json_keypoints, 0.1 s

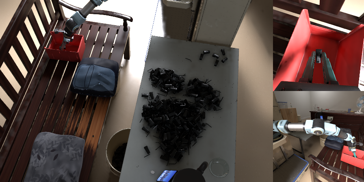R 573 -852 450, 12 -45 -89, -97 -24 -1, 19. Camera 1725 -94 2080, -48 -10 -87, -19 98 0
{"arm": {"points": [558.6, -798.4, 556.8, 592.1, -847.3, 450.7, 554.6, -856.5, 450.1]}}

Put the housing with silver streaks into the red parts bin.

{"arm": {"points": [559.8, -798.3, 526.0, 589.9, -848.1, 419.8, 558.1, -855.6, 419.3]}}
